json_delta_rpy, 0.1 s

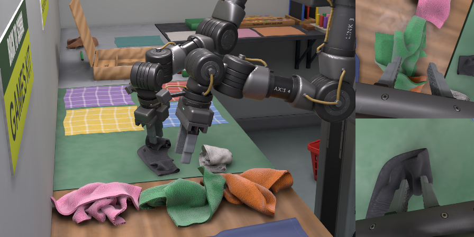R 478 -50 848, -13 -29 -95, -66 -68 30, 23. L 466 266 927, 24 1 -97, 4 -100 0, 48. Base. Camera 705 1404 1437, -18 -92 -34, -98 20 -1

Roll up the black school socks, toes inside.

{"right": {"position": {"x": 0.9, "y": 0.4, "z": 1.0}, "grip": 0.25}}
